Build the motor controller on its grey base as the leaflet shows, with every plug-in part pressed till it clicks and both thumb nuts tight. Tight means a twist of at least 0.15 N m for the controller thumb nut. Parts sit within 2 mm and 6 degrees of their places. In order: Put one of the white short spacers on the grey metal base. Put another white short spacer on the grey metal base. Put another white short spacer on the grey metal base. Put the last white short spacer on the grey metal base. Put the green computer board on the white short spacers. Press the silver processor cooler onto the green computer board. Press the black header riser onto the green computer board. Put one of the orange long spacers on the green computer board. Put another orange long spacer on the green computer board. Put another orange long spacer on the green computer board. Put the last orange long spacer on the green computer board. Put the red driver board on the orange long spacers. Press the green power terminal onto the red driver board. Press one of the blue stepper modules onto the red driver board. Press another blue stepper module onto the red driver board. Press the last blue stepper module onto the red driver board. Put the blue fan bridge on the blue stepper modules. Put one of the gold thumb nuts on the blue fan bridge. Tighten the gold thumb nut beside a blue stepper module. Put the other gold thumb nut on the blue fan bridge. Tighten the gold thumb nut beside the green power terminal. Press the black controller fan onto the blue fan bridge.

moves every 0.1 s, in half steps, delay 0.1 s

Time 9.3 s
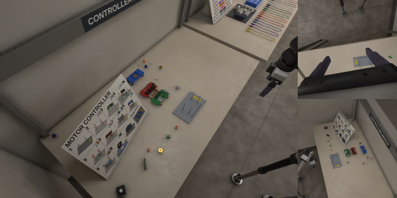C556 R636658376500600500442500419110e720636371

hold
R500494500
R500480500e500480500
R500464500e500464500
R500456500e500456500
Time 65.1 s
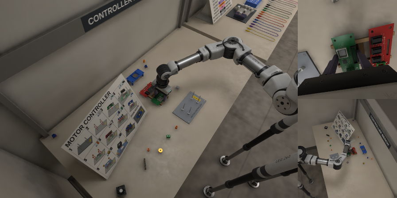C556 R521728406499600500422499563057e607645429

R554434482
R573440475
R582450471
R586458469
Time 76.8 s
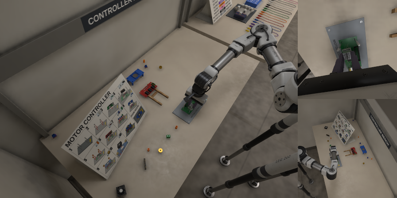C556 R566720387499600501422499563021e638633436

R498512501
R498510501
R500512500
R500516500
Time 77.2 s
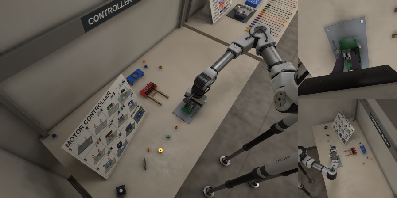C556 R566723387499600501422499563021e637634436

R500520500
R500520500
R500520500
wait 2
R500506500
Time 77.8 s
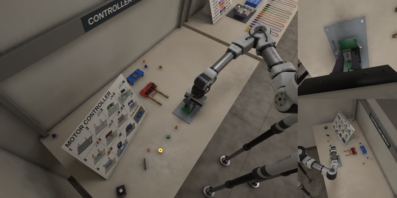C556 R566723387499600501422499563021e637635436

R500494500
R500492500
hold
hold
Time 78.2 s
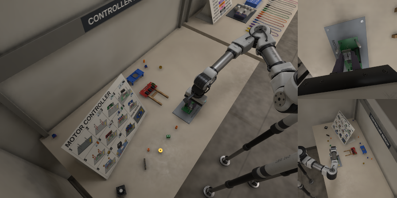C556 R566722387499600500422499563021e638634436

hold
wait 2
R500504500
R500506500500500500510
R500504500500500500508
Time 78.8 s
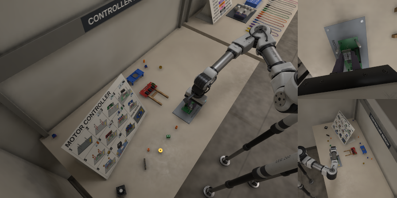C556 R566723387499600500422499563021e638634436

hold
hold
hold
hold
